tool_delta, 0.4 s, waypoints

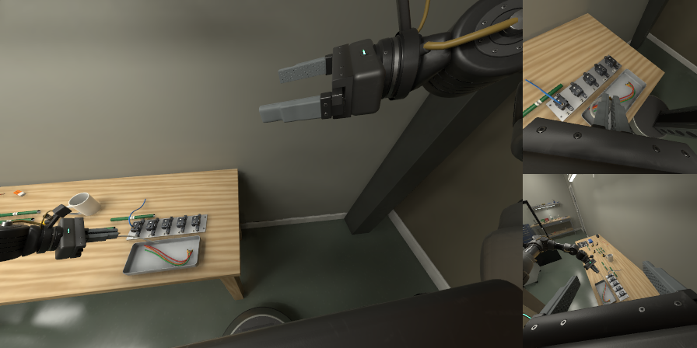R 27 104 266, -92 29 27, 26 -7 96, 110. L -489 552 250, 54 72 43, 62 0 -78, 6. Base. Head -9 47. Camera 1630, 0 73 69, 100 0 0

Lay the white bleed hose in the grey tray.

R500500500 L465494492500500500494 B500500500
